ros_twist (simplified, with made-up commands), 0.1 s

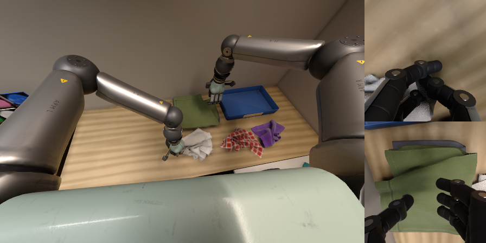R 609 -225 930, 8 3 -100, -99 -7 -8, 32, tips 0 -26 145, 23 24 146, 0 24 146, -23 24 146. L 346 11 817, 0 0 -100, 61 79 0, 0, tips 0 0 142, 23 12 140, 0 -15 150, -23 7 141. Base. Head -5 58. Camera 124 -7 1479, 52 -4 -85, -9 -100 0

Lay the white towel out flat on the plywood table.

right_twist: {linear: {x: 0.000, y: 0.000, z: 0.000}, angular: {x: 0.00, y: 0.00, z: 0.00}}
right_gripper: {position: 0.032}
right_thumb: {thumb_x: 0.000, thumb_y: 0.000, thumb_z: 0.000}
right_index: {index_x: 0.000, index_y: 0.000, index_z: 0.000}
right_middle: {middle_x: 0.000, middle_y: 0.000, middle_z: 0.000}
right_ring: {ring_x: 0.000, ring_y: 0.000, ring_z: 0.000}
left_twist: {linear: {x: -0.007, y: 0.043, z: 0.073}, angular: {x: 0.00, y: 0.00, z: 0.00}}
left_gripper: {position: 0.000}
left_thumb: {thumb_x: 0.000, thumb_y: 0.000, thumb_z: 0.000}
left_index: {index_x: 0.000, index_y: 0.000, index_z: 0.000}
left_middle: {middle_x: 0.000, middle_y: 0.000, middle_z: 0.000}
left_ring: {ring_x: 0.000, ring_y: 0.000, ring_z: 0.000}
cmd_vel: {linear: {x: 0.000, y: 0.000}, angular: {z: 0.00}}
head: {pan: 0.00, tilt: 0.00}
